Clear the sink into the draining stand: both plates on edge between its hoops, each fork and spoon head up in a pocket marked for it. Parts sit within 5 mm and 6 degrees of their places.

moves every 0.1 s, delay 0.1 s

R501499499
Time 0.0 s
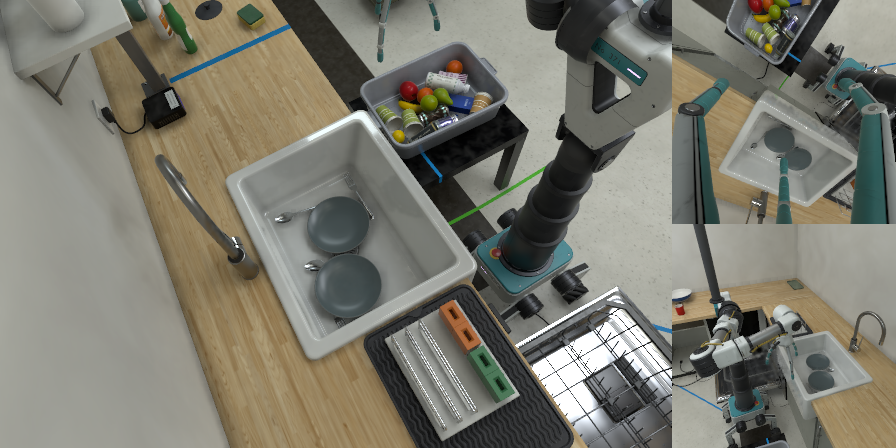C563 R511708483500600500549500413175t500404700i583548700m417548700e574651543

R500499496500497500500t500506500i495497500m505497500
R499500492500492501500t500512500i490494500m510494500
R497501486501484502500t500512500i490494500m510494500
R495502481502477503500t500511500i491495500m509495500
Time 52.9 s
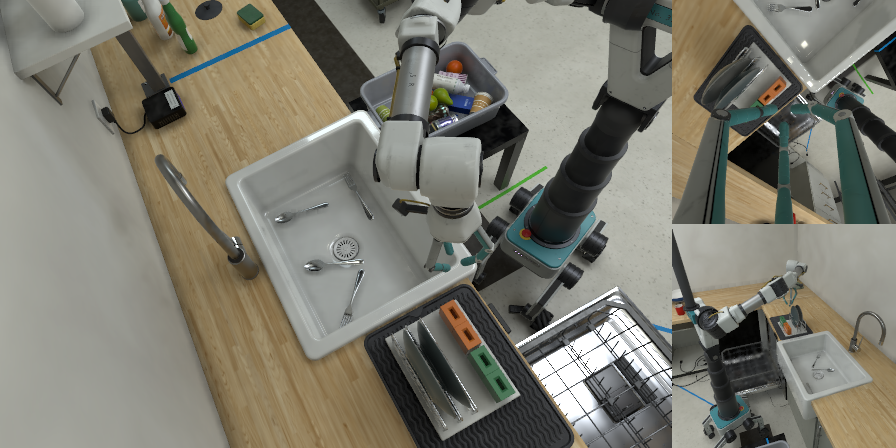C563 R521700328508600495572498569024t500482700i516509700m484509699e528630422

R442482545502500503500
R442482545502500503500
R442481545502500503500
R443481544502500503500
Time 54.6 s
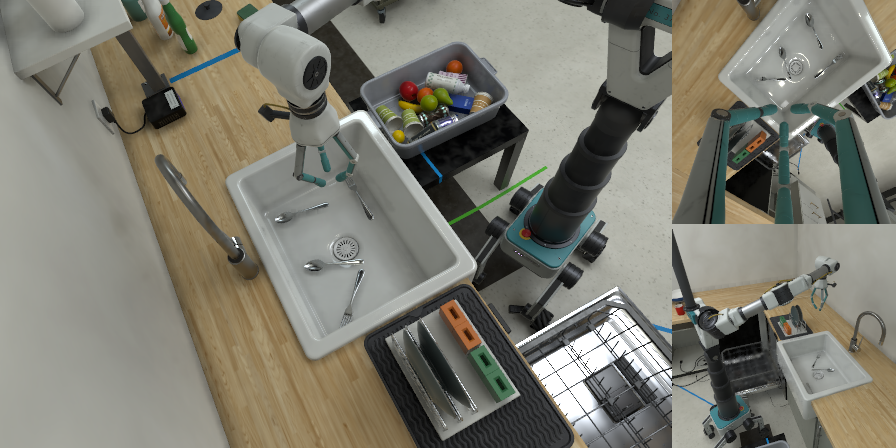C563 R471685365500600500572500569024t500482700i516509700m484509699e522630438

hold
hold
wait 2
R503500500
R503504500e500507497
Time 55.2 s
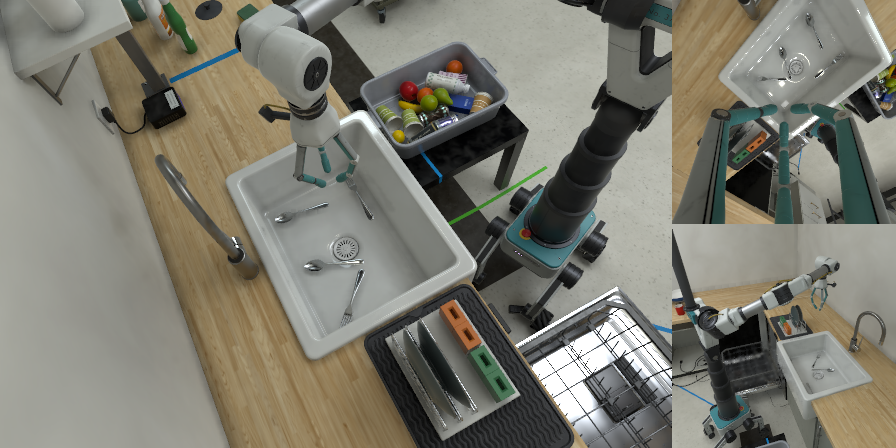C563 R471686365500600500572500569024t500482700i516509700m484509699e522630438

R503509500e499514497
R502514501e499521496
R502518501e498526497
R502522501e497530497
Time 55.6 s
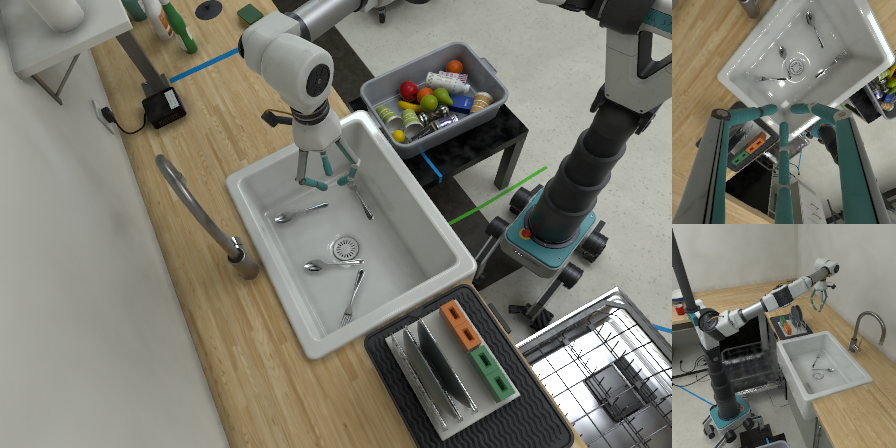C563 R471689365500600500572500569024t500482700i516509700m484509699e522633437

R502526500e496534498
R502531500e495536499
R502535500e494538500
R502534500e495537499
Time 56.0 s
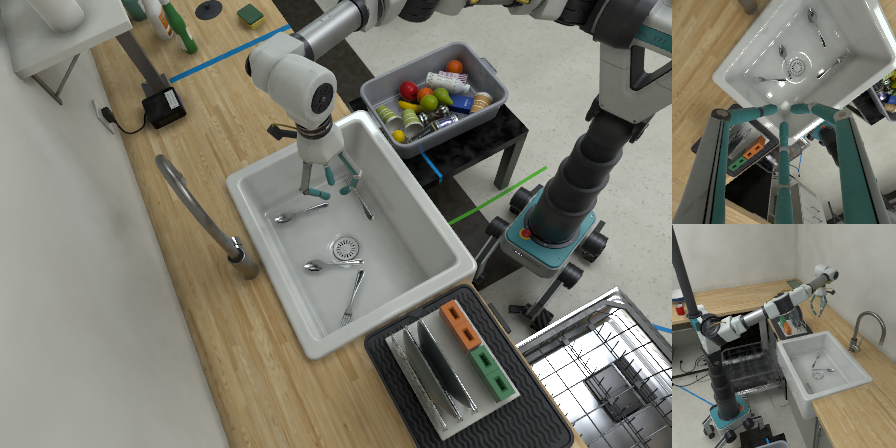C563 R471701365500600500572500569024t500482700i516509700m484509699e520646438

R502530500e495535498
R502528500e496534498
R502527500e495533498
R502528500e495533498
